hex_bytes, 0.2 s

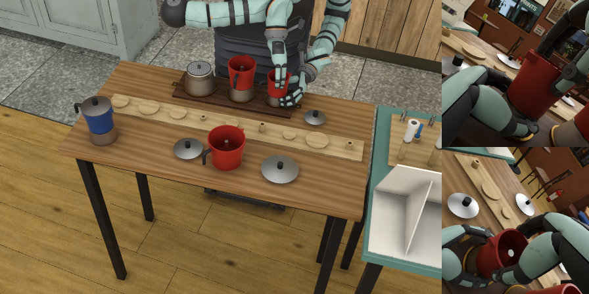R 162 889 1125, 1 100 1, -2 1 -100, 56, tips 14 6 104, 18 75 105, 4 75 105. L 164 951 1125, -94 20 -29, -30 0 96, 52, tips 13 -7 105, 19 -71 105, 4 -74 105. Base. Camera 1788, -1 73 69, 100 1 0

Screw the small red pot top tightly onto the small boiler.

80680D7F97EB7F7C657C98008008008008008008008008007FF7FE7FD800800800889800800800800800800800800800800800800
